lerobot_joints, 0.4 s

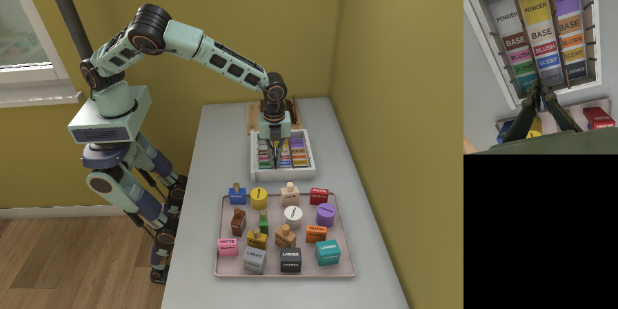R joints 38 57 35 81 -37 53 -83, 592 -167 880, 1 0 -100, 100 0 1, 3. Torso joints 397. Base. Camera 548 -939 1589, -10 75 -65, 99 4 -10
{"j1.pos": 38.1, "j2.pos": 56.6, "j3.pos": 34.8, "j4.pos": 81.2, "j5.pos": -36.6, "j6.pos": 53.0, "j7.pos": -83.5, "grip.pos": 2, "t1.pos": 396.7, "forward.pos": 0.0, "left.pos": 0.0, "turn_left.pos": 0.0}

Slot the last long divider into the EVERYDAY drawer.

{"j1.pos": 37.8, "j2.pos": 57.6, "j3.pos": 34.3, "j4.pos": 81.2, "j5.pos": -37.0, "j6.pos": 52.0, "j7.pos": -83.2, "grip.pos": 0, "t1.pos": 396.7, "forward.pos": -0.2, "left.pos": -0.2, "turn_left.pos": 0.0}
